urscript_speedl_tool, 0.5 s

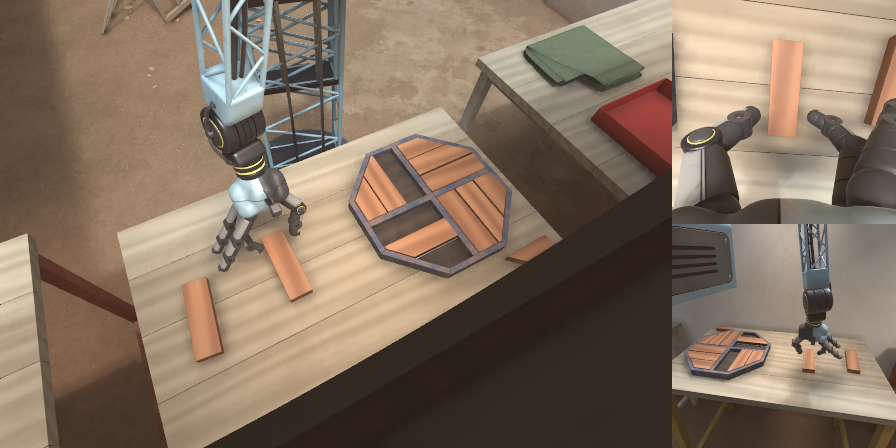R -129 698 352, 15 94 -32, -87 -3 -49, 64, tips 0 -45 176, 30 125 157, 0 43 178, -30 125 157. Base. Camera 1586, 1 88 48, 100 -1 0

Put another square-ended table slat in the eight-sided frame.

speedl(in_tool([-0.005, 0.007, 0.006, -0.01, 0.00, 0.02]), a=5)
rq_move(147)
set_thumb([0.000, 0.000, 0.000])
set_index([0.000, 0.000, 0.000])
set_middle([0.000, 0.000, 0.000])
set_ring([0.000, 0.000, 0.000])
set_base([0.000, 0.000, 0.000])
